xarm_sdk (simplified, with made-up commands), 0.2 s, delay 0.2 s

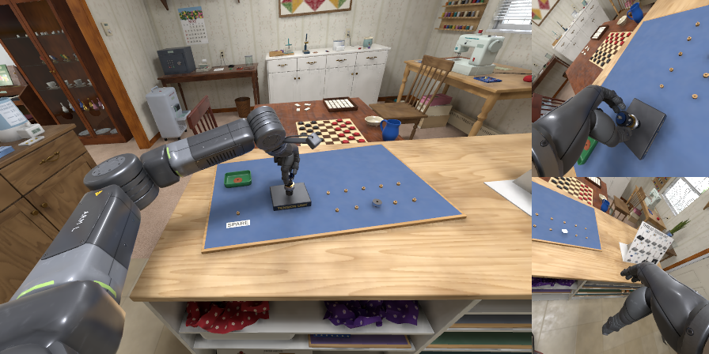R 428 -264 300, 0 0 -100, 100 0 0, 96, tips 15 -12 123, 21 106 124, 4 106 125, -13 107 122, -28 104 102. L 622 286 110, 0 0 -100, -99 -13 0, 38, tips 16 -21 124, 24 -73 125, 7 -74 125, -10 -40 60, -22 -40 54. Base. Head 31 29. Camera 160 53 492, 66 46 -60, 52 -85 -8
right.set_servo_cartesian([428.4, -264.1, 299.8, -179.8, -0.1, 90.1])
right.set_gripper_position(850)
right.move_thumb(15.0, -12.0, 123.1)
right.move_index(21.1, 105.6, 124.2)
right.move_middle(4.0, 106.3, 125.3)
right.move_ring(-12.5, 106.7, 121.6)
right.move_little(-28.1, 104.4, 102.2)
left.set_servo_cartesian([622.0, 286.0, 110.3, 179.8, 0.0, -82.4])
left.set_gripper_position(332)
left.move_thumb(15.5, -20.8, 124.1)
left.move_index(24.3, -72.9, 125.1)
left.move_middle(6.8, -73.7, 125.2)
left.move_ring(-9.9, -40.4, 60.4)
left.move_little(-21.9, -39.8, 54.3)
base.move(0.0, 0.0, 0.0)
head.move(31.5, 28.6)

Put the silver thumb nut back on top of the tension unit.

right.set_servo_cartesian([428.3, -264.1, 299.8, -179.8, -0.1, 90.1])
left.set_servo_cartesian([626.5, 274.2, 144.1, 179.8, 0.0, -82.4])
left.set_gripper_position(338)
left.move_thumb(15.1, -20.3, 124.1)
left.move_index(23.3, -73.8, 125.1)
left.move_middle(6.7, -74.0, 125.2)
left.move_ring(-9.9, -40.4, 64.6)
left.move_little(-21.5, -39.6, 58.3)
base.move(-0.1, 0.0, 0.0)
